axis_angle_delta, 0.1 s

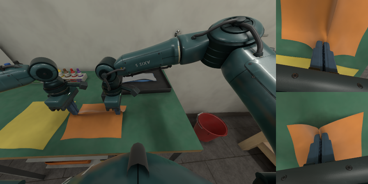R 371 91 56, -1 0 -100, -100 -2 1, 3. L 369 286 56, -2 -1 -100, -100 -2 2, 2. Base. Head 0 41. Camera 113 0 399, 75 0 -66, 0 -100 0

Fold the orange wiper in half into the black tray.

right position: 0.0 -0.1 0.1; rotation: -0.90 0.13 -0.41 0.2; gripper: 0.0
left position: 0.1 0.1 0.2; rotation: 0.98 0.07 0.17 0.2; gripper: 0.0
base: 0.0 0.0 0.0
head: 0.1 0.0
